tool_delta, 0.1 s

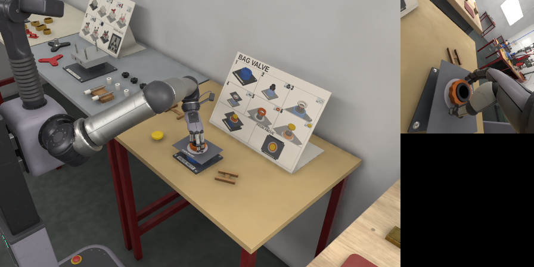R -14 848 1097, 0 100 1, 19 1 -98, 65, tips 13 0 104, 20 78 105, 5 78 105, -8 34 55. Base. Camera 1766, 0 59 81, 100 1 0

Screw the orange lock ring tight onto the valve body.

R500500499500499424501t500499500i500500500m500501500r500500500 B500500500
